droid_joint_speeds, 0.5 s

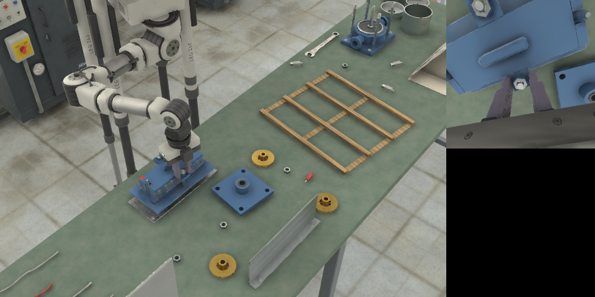R joints 74 94 -80 106 -84 99 -154, 689 -177 110, 0 0 -100, -10 99 0, 26. Torso joints 613. Base. Camera 1686 -618 1280, -61 36 -71, 52 85 -2

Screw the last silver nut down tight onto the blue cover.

[0.00, -0.01, 0.01, 0.00, 0.00, 0.00, -0.17, 1.00, 0.000, 0.000, 0.000, 0.000]
